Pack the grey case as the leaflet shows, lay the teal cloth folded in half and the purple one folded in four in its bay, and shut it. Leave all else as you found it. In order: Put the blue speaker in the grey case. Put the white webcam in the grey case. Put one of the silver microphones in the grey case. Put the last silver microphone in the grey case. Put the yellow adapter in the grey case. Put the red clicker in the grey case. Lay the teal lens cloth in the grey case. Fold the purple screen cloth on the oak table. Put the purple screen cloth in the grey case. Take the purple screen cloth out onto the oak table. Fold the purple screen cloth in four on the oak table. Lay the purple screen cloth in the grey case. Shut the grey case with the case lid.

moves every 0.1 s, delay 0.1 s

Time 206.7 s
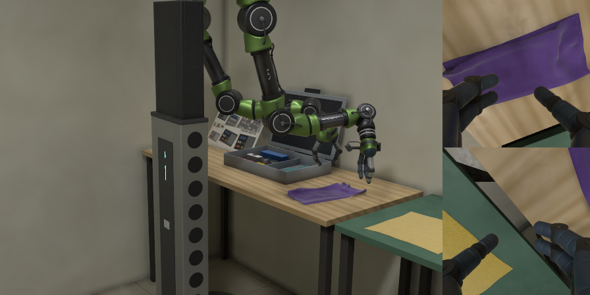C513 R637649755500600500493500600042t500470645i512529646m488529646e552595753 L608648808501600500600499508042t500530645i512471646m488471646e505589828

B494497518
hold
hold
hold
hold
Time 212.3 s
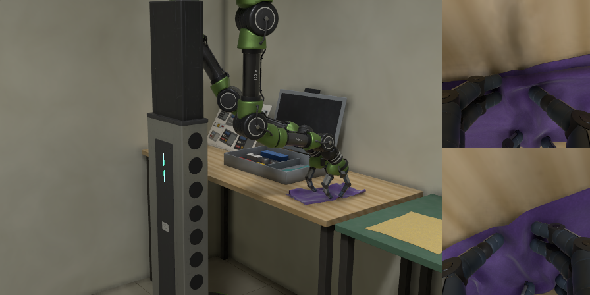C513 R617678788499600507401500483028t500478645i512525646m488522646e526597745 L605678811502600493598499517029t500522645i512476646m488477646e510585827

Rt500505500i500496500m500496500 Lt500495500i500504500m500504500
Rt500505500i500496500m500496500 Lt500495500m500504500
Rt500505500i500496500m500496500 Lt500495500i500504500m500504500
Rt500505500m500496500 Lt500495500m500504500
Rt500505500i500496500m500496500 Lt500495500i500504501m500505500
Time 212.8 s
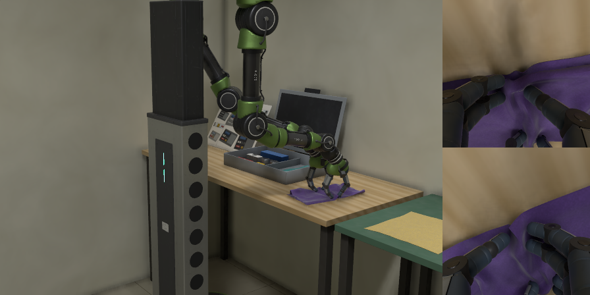C513 R618678788499600507401500483016t500485645i512520646m488517646e526597745 L605678811502600493598499517019t500517646i512479646m488481646e510585827

Rt500504500i500497501m500495500 Lt500494500m500505500
Rt500504500i500497501m500495500 Lt500494499i500504500m500505500
Rt500504500i500497501m500495500 Lt500494499i500505500m500505500
Rt500504500i500496500m500495500 Lt500494500m500505500
Rt500505500i500496500m500494500 Lt500495500i500504500m500505500
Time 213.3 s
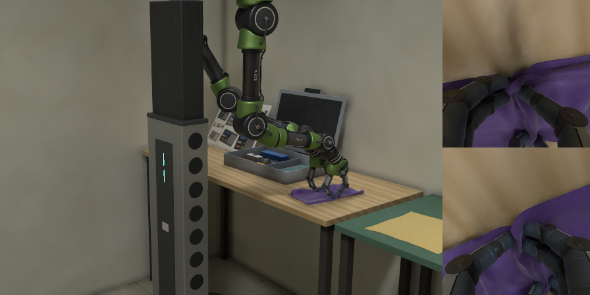C513 R617678788499600507401500483006t500491645i512516646m488512647e526597745 L605678811502600493598499517007t500510646i512484646m488487647e510585827

Rt500505500i500496500m500494499 Lt500495500i500504501m500506500
Rt500505500i500496500m500493499 Lt500499499i500505500m500507499
Rt500500499i500495500m500493499 Li500505500m500507499
Rt500500499i500495500m500497499 Li500506500m500508499
Ri500494500 Li500505500m500507499
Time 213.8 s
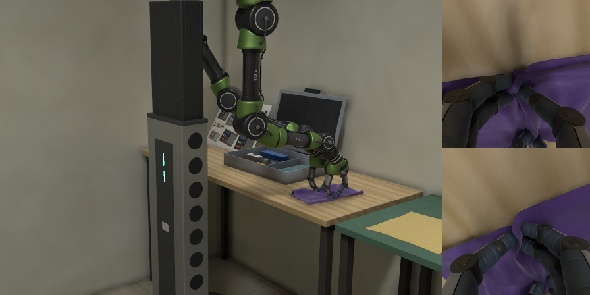C513 R617678788499600507401500483002t500491646i512513647m488509648e526597745 L605677811503600493598499518004t500511646i512488647m488491648e510585827

Li500506500m500502499
Rt500505498i500496499m500494498 Lt500498499i500506499
Rt500516492i500489495m500486494 Li500501499m500504498
Rt500524486i500482491m500479490 Lt500488494i500508496m500512495
Rt500526484i500480490m500477488 Lt500478489i500515493m500519492
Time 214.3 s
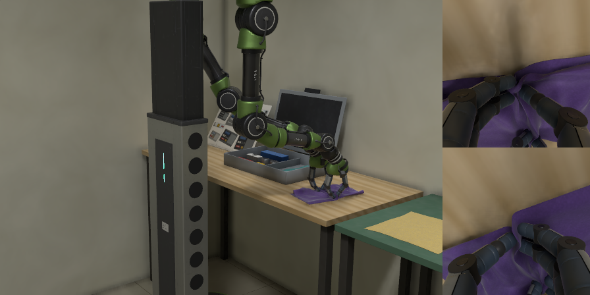C513 R617678788499600507401500483000t500493645i512509646m488508647e526597745 L605678811503600493598499518002t500511646i512491646m488493647e510585827

Lt500472484i500521490m500523488
Ri500481491
Li500518491
R499496499500500499500 L497497501499498498500
R498487500500499497500 L497488501498496494500
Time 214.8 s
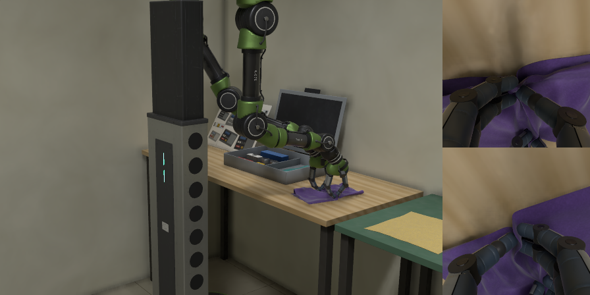C513 R617678788499600507401500483000t500493645i512509646m488508647e526597745 L605677810503600492598498518000t500508644i512494645m488494647e509586827

R498474500499499495500 L496476501495493489500
R496462500499499493500 L495464501492490484500
R496455501499500491500 L493456501490489481500
R495452501499500490500 L493452500489488480500
R496452501498499490500 L494451500488488480500
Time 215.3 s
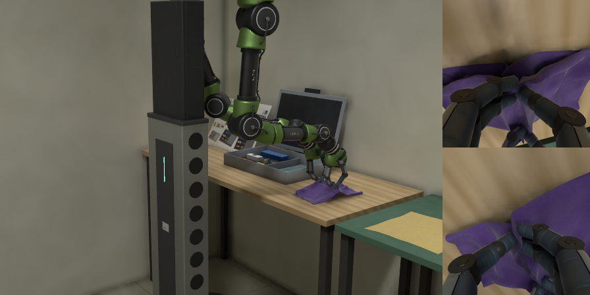C513 R617664788509599506402510482000t500493645i512509646m488508647e519596741 L604664810525595484593481532000t500508644i512494645m488494647e491593830

R497453501498499491500 L495452500487488480500
R494456501498498492500 L493456499487489482500
R490460501499498493500 L489460499489490485500
R482466500499496495500 L482465498491491490500
R475472499499494498500 L474471497493492495500
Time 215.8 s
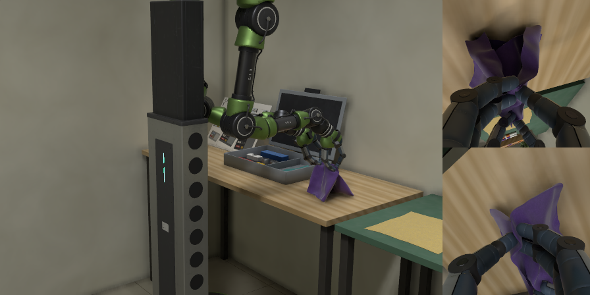C513 R614646789520598505404521479000t500493645i512508646m488508647e513595736 L602646810549583475581467549000t500507644i512494645m488494647e476597833

R466480498500492501500 L465479496496494500500
R458488498500491504500 L456488496499495506500
R452494498500489506500 L450494496501496510500
R448498498501488507500 L446498496502496513500
R447499501501488507500 L445500499503497514500
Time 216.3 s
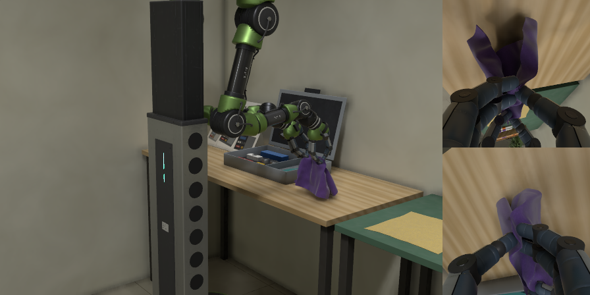C513 R598641788515599507407516467000t500493645i512508646m488508647e504591727 L584641808545586477578474556000t500507644i512494645m488494647e463597836

R448500505501489507500 L446501503504497514500
R449501511501489507500 L448501509504497514500
R451502516501490507500 L450501514504497513500
R453502523501491507500 L452502521503498512500
R456502529501492506500 L455502527503498511500
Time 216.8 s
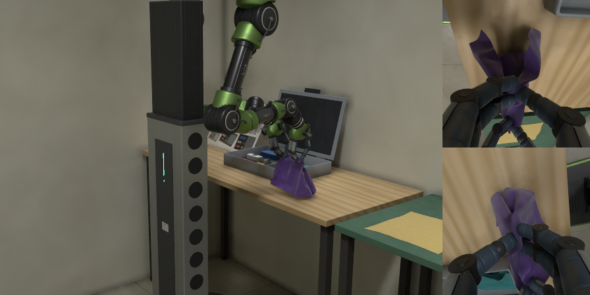C513 R577641793504599509412508453000t500493645i512508646m488508647e502586714 L563642812529594483580486559000t500507644i512494645m488494647e451596840

R458501535501493505500 L457502534502498509500
R460501540501493505500 L459501539502498508500
R460502544501494505500 L459502543502499508500
R461502546501494504500 L460502545502499507500
R461502546501494504500 L461502545502499507500
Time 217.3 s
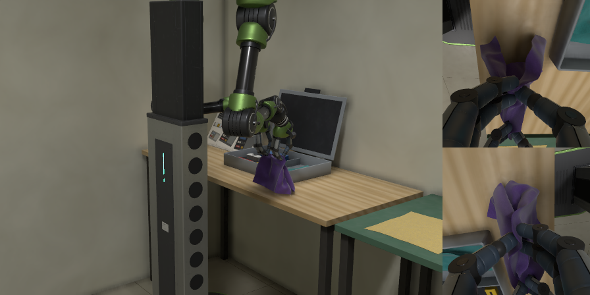C513 R560642809497599510417504445000t500493644i512508646m488508647e519590712 L545642828518597486580494560000t500507644i512494645m488494647e436593841

R461501546500494504500 L461502545502498507500
R464501542500495504500 L464501541503498506500
R470501536500496503500 L469501535502499505500
R479501525501497503500 L478501524502499504500
R488500514 L488500513
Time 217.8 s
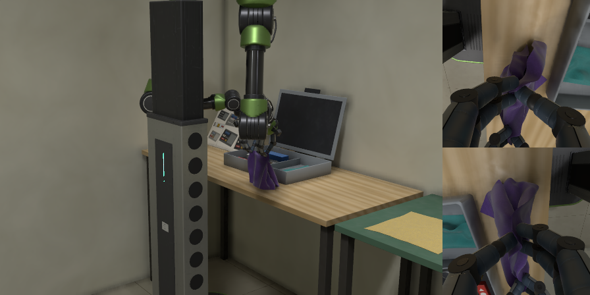C513 R546643826493599510420500440000t500494644i512508646m488508647e529594724 L531643844511599489579499561000t500507644i512494645m488494647e426589832

hold
hold
hold
hold
hold
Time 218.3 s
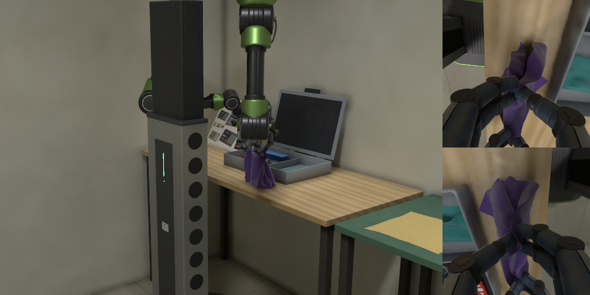C513 R545643827491599511421500439000t500494644i512508646m488508647e529594725 L530643846509599489579499562000t500507644i512494645m488494647e425589831

hold
R501500499 L501500500
hold
hold
hold
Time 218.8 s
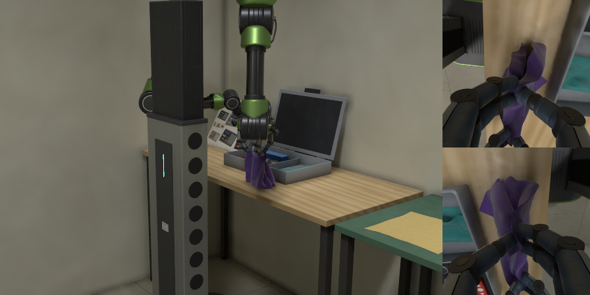C513 R545643827491599511421500439000t500494644i512508646m488508647e529594725 L530643846509599489579499562000t500507644i512494645m488494647e426589832

hold
hold
hold
R509503506 L508503506
R518506513501500500500 L517506513
R527509520 L527509521
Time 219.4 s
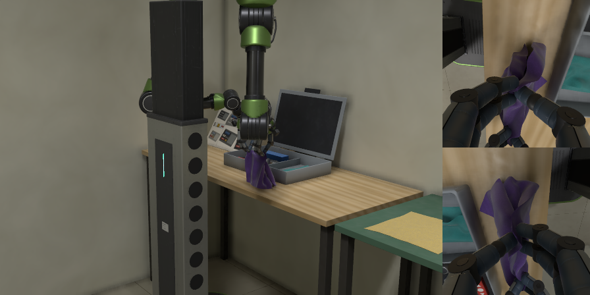C513 R547644828491599511421500439000t500494644i512508646m488508647e528595726 L532644847509599489579499562000t500507644i512494645m488494647e428590831

R533510524502500500500 L533510525
R536512527 L536511528501500500500
R537512527502500501500 L536512528
R535513526502500501500 L535513527
R534513525 L533513526501500500500
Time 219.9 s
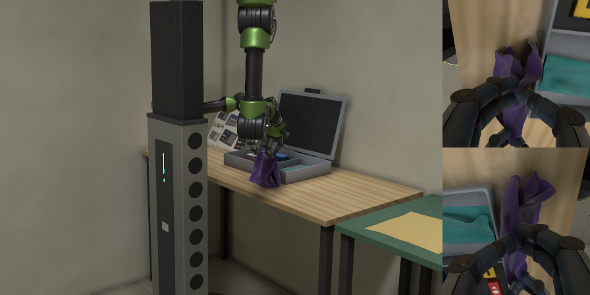C513 R560648838490599513421500439000t500494644i512508646m488508647e528597739 L545649857509599490579499562000t500507644i512494645m488494647e445595830

R532514524503500500500 L531514525
R532515523 L530514524
R531515522503500500500 L531514524501500500500
R531514522503501500500 L531513523
R529512521503501500500 L529511523
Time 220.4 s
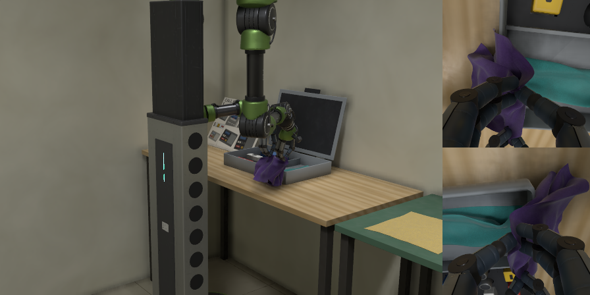C513 R574655849489598515421501439000t500494644i512508646m488508647e533597751 L559655868509599490579499561000t500507644i512494645m488494647e460597834

R528510521503500501500 L527510521501500500500
R527508520503500501500 L526508521
R526507519503500501500 L525507520501500501500
R525507518503500500500 L525507519
R524509517503500500500 L524508518
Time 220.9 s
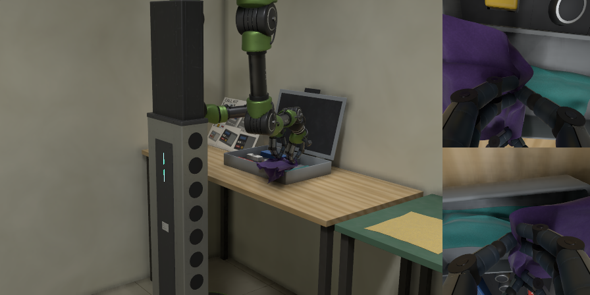C513 R585659858487597519421502439000t500494644i512508646m488508647e538596761 L570659877508599491579500561000t500507644i512494645m488494647e473597839

R521511515 L521511516502500500500t500477486
R518513513502501500500 L517513514
R515516510502500500500 L514516511
R512518508502500501500 L512518509
R511519507 L511520508
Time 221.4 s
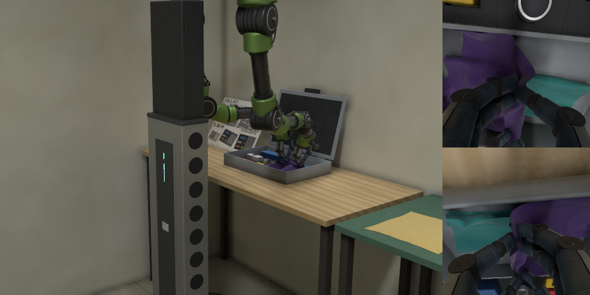C513 R593665864487597522421503439000t500494644i512508646m488508647e544594768 L578664883507599492579499561000t500507644i512494645m488494647e482595843

R511520507502501500500 L510520508
R510520507 L510519508
R509518506502500500500 L508518507
R506512504501500500500 L505512505
L502506502
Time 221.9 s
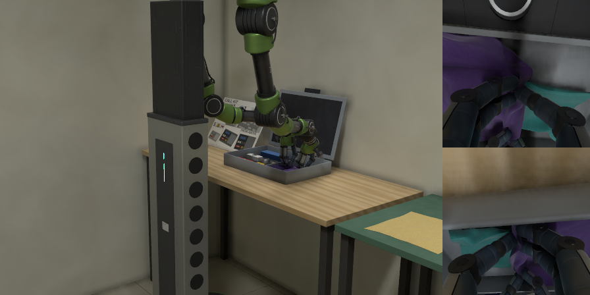C513 R598673867486596524421503439000t500494644i512508646m488508647e548592774 L583673886507599492579499561000t500507644i512494645m488494647e489594846

L500501500501499500500
L499500499
hold
hold
hold
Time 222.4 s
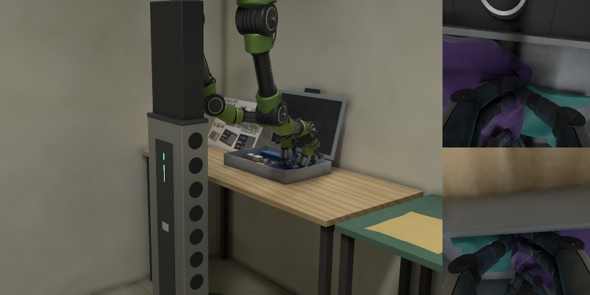C513 R598674867486596524420504440000t500494644i512508646m488508647e548592774 L583674887507599493579499562000t500507644i512494645m488494647e489593846

hold
R499498499 L500499500
Rt500515490i500490494m500486492 L499498500t500486491i500509495m500513493
R499497499t500495498i500506499m500504498 L499496500t500505499i500492500m500494499
R500494499t500479501i500519501m500519500 L499494500t500521501i500479501m500480500
R500486500t500476502i500521502m500522501 L499487499t500524502i500476501m500477500
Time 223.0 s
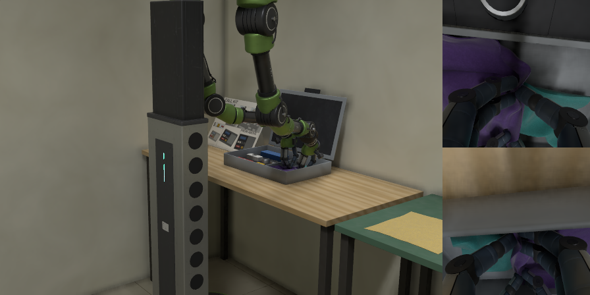C513 R598674867486596524420504439008t500488643i512513645m488512645e548592774 L583673887507599493579499562007t500512643i512488645m488488646e489593846

R500476500t500480502i500517502 L499477499t500520502i500482501m500481500
R499463500t500492500i500508500m500508500 L499463499t500508501i500492501m500491500
R499452500t500498500i500502500 L499452499
R499445499 L499445499
R499444499 L499445499
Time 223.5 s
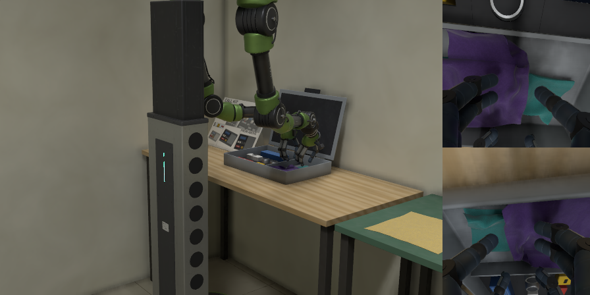C513 R598659867486596525420504440042t500470645i512529646m488529647e546593771 L583658887507599493579498562043t500531646i512471647m488471646e486594845

R499452499 L499452499
R499463500 L499463499
R499477500 L499477499
hold
hold
